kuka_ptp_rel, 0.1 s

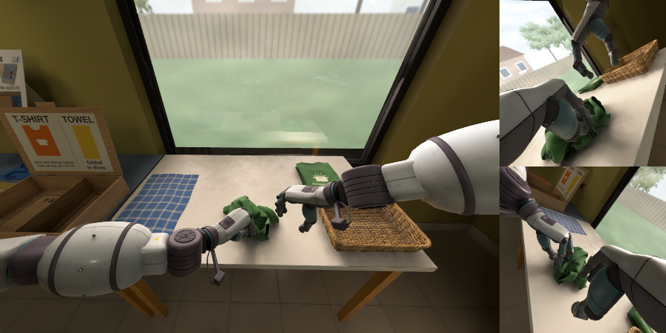R joints -23 127 33 133 47 -23 59, 582 -139 127, 6 7 -100, 72 69 9, 60, tips 21 18 153, 30 98 155, 6 98 154. L joints 93 54 -97 132 -9 -41 80, 598 3 50, 40 -34 -85, -65 55 -52, 0, tips 19 -46 153, 36 -58 153, 5 -64 155. Torso joints 412. Base. Head 0 35. Camera 233 0 581, 82 0 -57, 0 -100 0

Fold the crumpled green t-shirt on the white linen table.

R: GRIP(60.3)
L: PTP_REL {A1 0.10, A2 0.03, A3 0.02, A4 0.08, A5 0.16, A6 -0.03, A7 -0.07}
